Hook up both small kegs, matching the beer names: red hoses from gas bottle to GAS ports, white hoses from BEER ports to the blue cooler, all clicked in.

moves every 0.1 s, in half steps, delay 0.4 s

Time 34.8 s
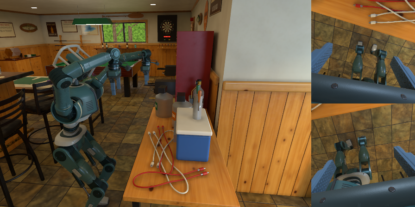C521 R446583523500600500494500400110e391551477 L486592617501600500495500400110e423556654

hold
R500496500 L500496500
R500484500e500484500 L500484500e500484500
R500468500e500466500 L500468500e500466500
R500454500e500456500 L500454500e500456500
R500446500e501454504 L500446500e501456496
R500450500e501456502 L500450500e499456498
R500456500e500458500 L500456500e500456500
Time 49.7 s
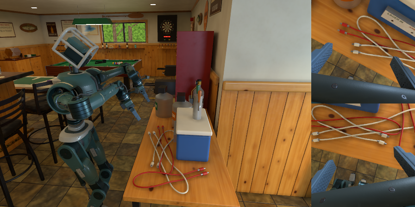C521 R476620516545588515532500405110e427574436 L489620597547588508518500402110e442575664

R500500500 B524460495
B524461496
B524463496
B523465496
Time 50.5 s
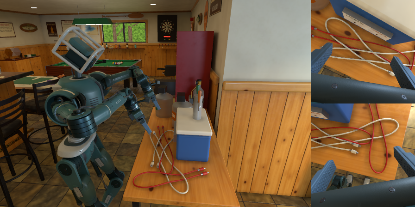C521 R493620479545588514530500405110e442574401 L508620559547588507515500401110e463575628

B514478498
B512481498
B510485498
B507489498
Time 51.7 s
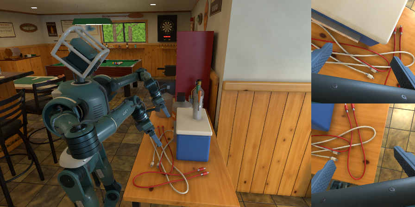C521 R504620452545588513528500404110e452574375 L521620532548588506513500401110e478575601

R598532541496488512460 L546478496500488498460
R598534539496490512460 L546478496502488498460
R596532539496490508460e561512571 L542474496502488498460
R596532541498492504460e555512572 L542474496500488496460
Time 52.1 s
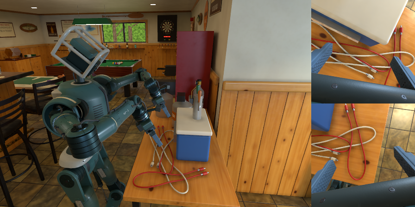C521 R505621452545588513528500404110e454574376 L522620532548588506514500401110e478574601

R596536543500496500460e549520572 L542476496500488496462
R596540545502502496500e545524576 L542478498502488498500
R596544547504506490500 L542476496502488498500
R594544549506510484500 L544476496500488498500
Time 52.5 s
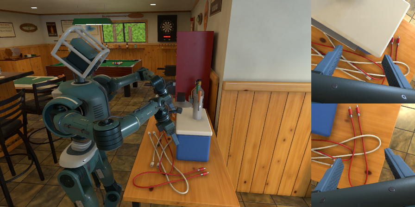C521 R528628461536592514536500407073e468577390 L532615531548587512523500403071e482572595

R592548549506514480500 L544476496500488496500
R586544547506516478500 L540478498502488496500
R554528530504510484500 L524486498
R520510510
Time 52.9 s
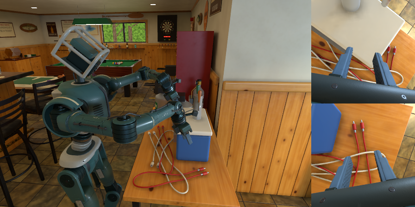C521 R548636470537592515536500407037e478581406 L541610530548586517532501405035e485570589

R504500500502502496500
hold
R500500500
hold
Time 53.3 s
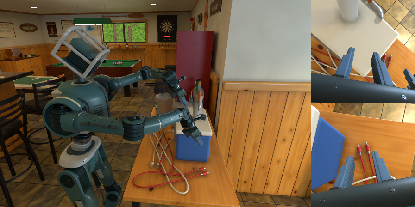C521 R564645479549586514528500404033e482589420 L549605530548585521539501408033e488568584

L500500500
R500502500 L500502500
R500512500e500506502 L500512500e498504500
R500526500e500520502 L500524500e498518500
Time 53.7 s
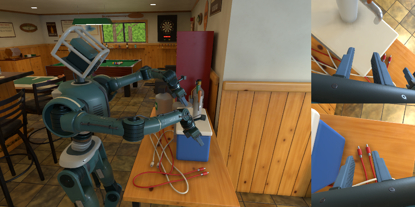C521 R564645479550585514527500404033e482589420 L549605529548585521539500408033e488568584

R500536500e500534500 L500536500e500534500
R500546500e500542502 L502546500e500544500
R500550500e500546502 L500552500e500546502
R500546500e500544502 L500546500e500544502
R500538500e500538500 L500538500e500538500
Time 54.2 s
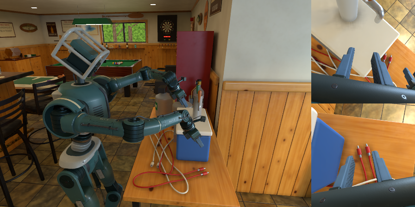C521 R564648479551585514527500404033e482591420 L549608529548585521539500408033e487570584

R500538500e500540500 L500538500e500538500
R500538500e500538500 L500538500e500538500
R500536500e500536500 L500536500e500538500
R500536500e500536500 L500534500e500536500
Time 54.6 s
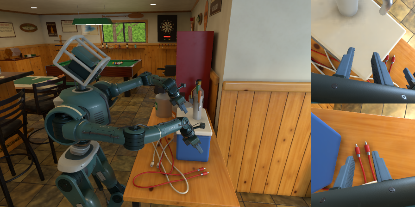C521 R564657479550585514527500404033e482600420 L549617529548585521539501408033e488579584

R500534500e500536500 L500534500e500536500
R500534500e500536500 L500534500e500534500
R500534500e500534500 L500536500e500534500
R500534500e500534500 L500534500e500532500
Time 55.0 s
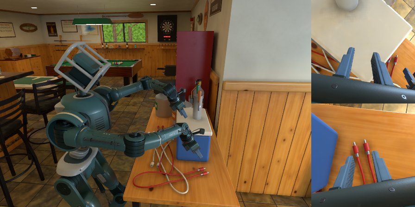C521 R564666479551585514527500404033e482608420 L549626529548585521539500408033e488587584

R500534500e500534500 L500534500e500534500
R500534500e500534500 L500532500e500534500
R500534500e500532500 L500532500e500534500
R500532500e500532500 L500532500e500532500
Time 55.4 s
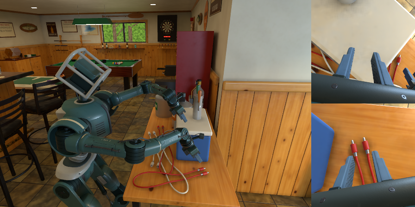C521 R564673479550585514527500404033e482616420 L549633529548585521539500408033e488595584

R500530500e500532500 L500532500e498532500
R500524500e500530500 L500532500500500502500e500532498
Re500516500 Le500526498
hold
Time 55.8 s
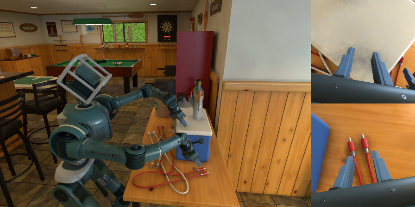C521 R564680479551585514527500404033e482623420 L549640529548585521539500408033e488602584

hold
hold
hold
R518526504500498500500
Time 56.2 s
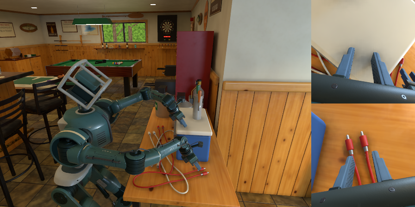C521 R564685479551585514527500404033e482628420 L549641529550584521539499408033e487606584

R532546506
R536556508500498502500
R536552506
R534548506500498500500
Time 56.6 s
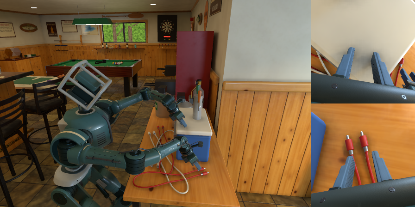C521 R564685479551585514527500404033e482628420 L549641529550584521539499408033e487606584

R530542506
R522530504500498500500
R512520502
hold
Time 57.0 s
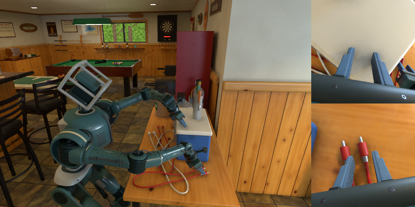C521 R571696480550585515529500404033e483635429 L549641529550584521539500408033e487606584

R504508500500500500467 L500534500
hold
hold
hold
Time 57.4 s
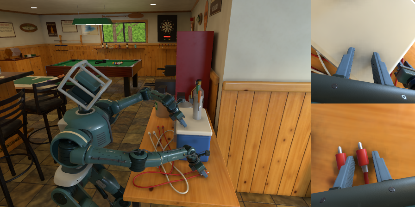C521 R574701481550585516530500405033e483639437 L549641529551584521539499408033e487606584

hold
hold
R500502502 L504528496
R494476498 L526506468502496502500
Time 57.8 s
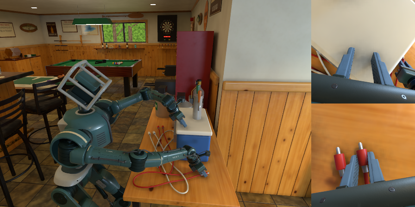C521 R575701481550585516530500405018e483639437 L549641529551584521539499408033e487606584

R492444486500502500500 L555478436504492496500
R500422458500508498500e503448442 L573452415506490488500
R509414434502512494500 L567440415506492486500
R517416416502512492500 L563456411506494486500
R521430404502512494500 L561486404504496490500e505494366
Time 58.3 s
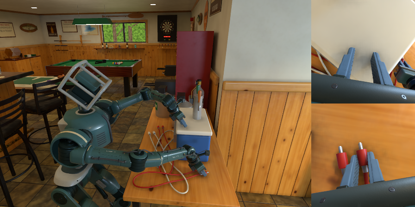C521 R574699481550585516530500405017e483639435 L550641528550584522540500408033e488606581

R519468394502506496500 L547534410502500494500
R511510390500496498500 L527574424500506498500
R505554398498486502500 L508604444498510502500
R499572416498482504500 L494616460496510506500
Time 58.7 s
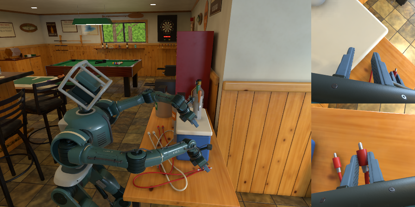C521 R576682469554583513523500403017e482629422 L564631510554579529546501411033e493602555

R496552450 L482622474496510508500e510552510
R498520482 L478622482496512510500
L474622488494512510500
L474622492494512512500
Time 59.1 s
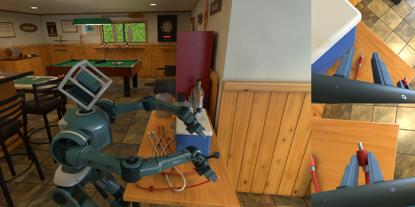C521 R578682446555583514525500403017e479630410 L571644493556578528543501410033e494609537

L474622490496512512500e502556510
L476612492496512510500e500548508
L482570494e500530504
L492526498e500514502
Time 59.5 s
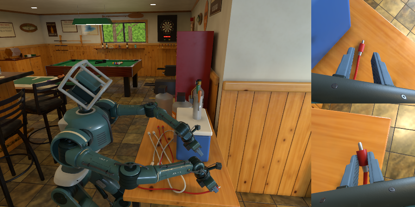C521 R577689440553583516529500404017e478634407 L567670489553583521536501407033e496621540

hold
L500500500500500502500
hold
hold
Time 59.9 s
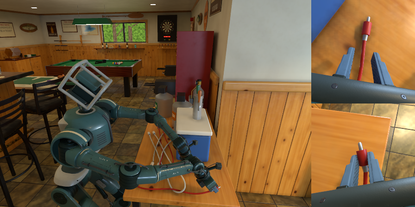C521 R577689440553583516529500404017e478634407 L562691488548586515529501404033e496631542

hold
hold
R500500500500498500500
hold
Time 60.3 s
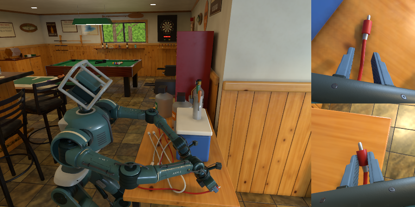C521 R577689440553583516529500404017e478634407 L562692487548587515529500404033e496631542

L524512508500498498500
L562532521500496496500
L574540527502496496500
L556530520
L534516510
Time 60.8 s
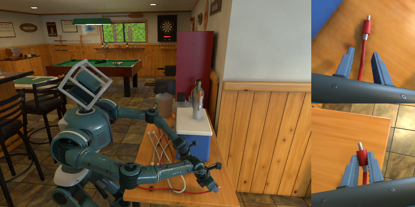C521 R577689440553583517530500405017e478634407 L562692487548587515529500404033e496631542

L520508506500500498500
L512508506
hold
L506508506500498498467
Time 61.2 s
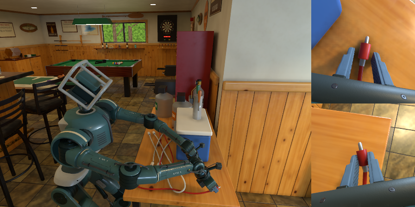C521 R577689440553583516530500405017e478634407 L575698492549586517531500405033e494637534

hold
hold
hold
L500506504
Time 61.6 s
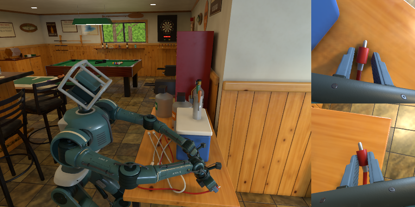C521 R577689440553583517530500405017e478634407 L576698492550585516531500405032e494637531

L494492502
L484476498
L480460492
L480460492
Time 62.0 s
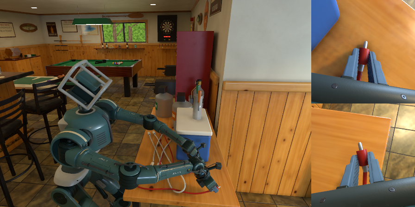C521 R577689440553583517530500405017e478634407 L577698492550585516532500405018e494637532

L488478496
hold
hold
hold
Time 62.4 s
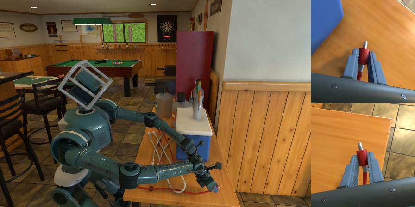C521 R577689440553583517530500405017e478634407 L574693492550585517532500405018e495635536

R500496500e500490500 L500496498e500490496
R500488500e500480500 L500486498e500480496
R500474500e500470500 L500472500e500470498
R500462500e500462500 L498462500e500462500
R500452500e500454500 L498452500e500454502
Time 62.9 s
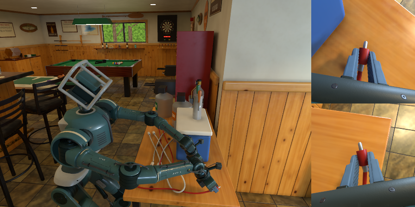C521 R577689440553583517530500405017e478634407 L573691491550585517532500405018e496633537

R500442500e500450498 L500444500e500450502
R500446498e500452498 L500448500e500452500
R500452498e500454500 L500452500500500502500e500456500
R500460500e500458500 L500458500e500458500
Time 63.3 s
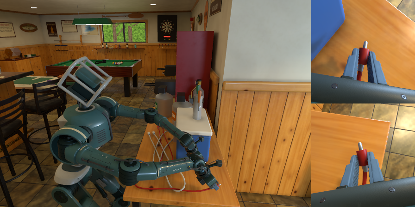C521 R578685440553583517530500405017e478628407 L573687491550585517532500405018e496627537

R500466500e500464500 L500466500e500464500
R500468500e500468500 L500468500e500466500
R500468500e500470500 L500468500e500468500
R500470500e500470500 L500470500e498472500
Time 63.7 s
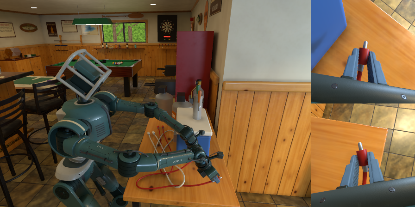C521 R578673440553583517530500405017e478618407 L573675491550585517532500405018e496617537

R498466500e500466500 L498466500e500468500
R500460500e500458500 L500460500e498460500
R500456500e500456500 L500456500e500454500
R500460500e500462500 L500462500e500460500
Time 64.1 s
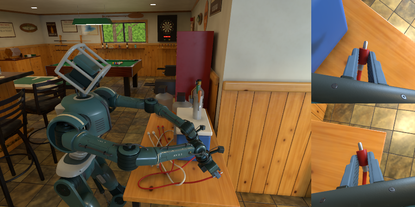C521 R578666440553583517530500405017e478611407 L573668491549585517532500405018e496609537

R500464500e500464500 L500464500e500462500
R500464500e500464500 L500464500e500464500
R500468500e500466500 L500468500e500468500
R500478500e500474502 L498478500e500474498
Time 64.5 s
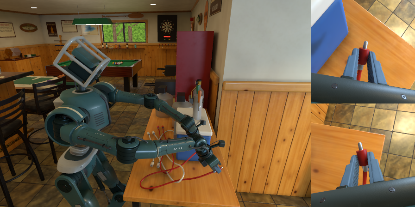C521 R578657440553583517530500405017e478603407 L573660491549585517532500405018e496601537

Re498486502
hold
hold
hold
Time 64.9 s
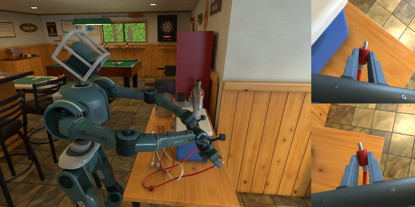C521 R577650440553583517530500405017e478595407 L573652491549585517532500405018e496594537

hold
L500498500
hold
hold
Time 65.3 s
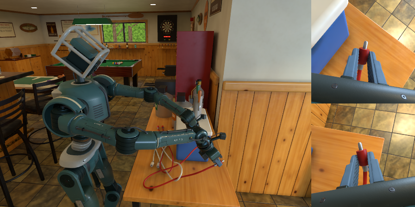C521 R578649440553583517530500405017e478594407 L573651491549585517532500405018e496592537

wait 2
R498456506500504496500 L506456502502506494500
R496412512502510492500 L510412504504510490500
R496388514502512490500 L512388508502512488500
R496392514502512490500 L512392508502512488500
R498394512504510490500e494446488 L514394508502512488500e500444528
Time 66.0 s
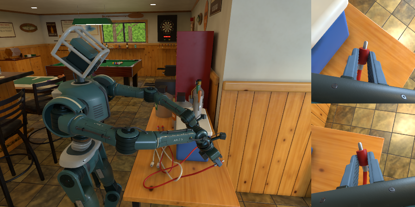C521 R578649440553583517530500405017e478594407 L573651491549585517532500405018e496592537

R496396512504510488500e492446492 L514394506504512488500e498442522
R492394512502512490500e494448496 L510392506504512488500e494446518
R488396514500512490500e494454500 L506392508502512488500
R472404516500512492500e488454492 L492398512500514490500
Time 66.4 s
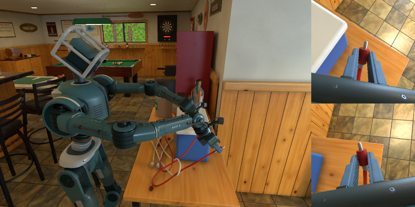C521 R577629443560579513522499402017e476585403 L575631492558580514524500403018e497582543

R452416514500510494500e480454480 L474406518500516492500
R426438509500510500500e470460466 L444428526500518496500
R408464509500508504500e466470460 L420454531500516502500
R398488507500506506500e464480456 L408482533500514506500
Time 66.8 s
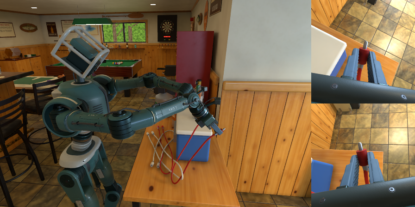C521 R576606445567574509514500401017e475574402 L577608494566575510515500401018e496571548

R394504505500504510500e466490458 L402500533502514508500
R392510503500504510500e464488460 L400508533502512510500
R392512505498504510500 L398510533500512510500
R392512505498504510500 L398510533500512510500
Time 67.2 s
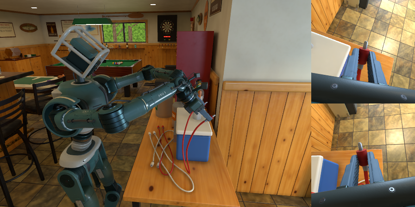C521 R562592448569572504506500400017e469565395 L566593499569572502503500400018e493563563

R394514505500504512500 L398510533502512512500
R394512505500504512500 L400512533502512512500e470500554
R392512503500504512500 L398512533502512510500e466498554
R392512505500504510500 L398510533502512510500e466500550
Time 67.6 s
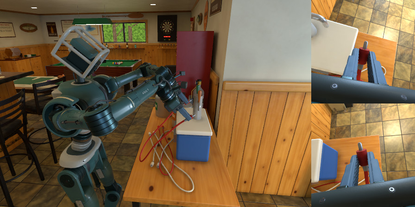C521 R539593449565576502503500400017e461563387 L545593506565576495493500400018e488562580

R400512505500502510500 L404510531502510510500e468502544
R436508503 L440506519502506508500
R476504500
R498504500500500504500
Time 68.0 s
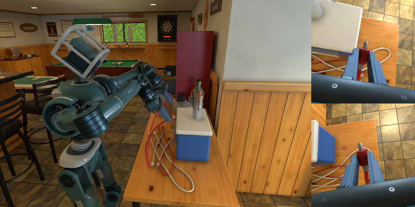C521 R517595450560580500500500400017e456562381 L524595513560579490484500401018e481562592

L502504498
hold
hold
hold
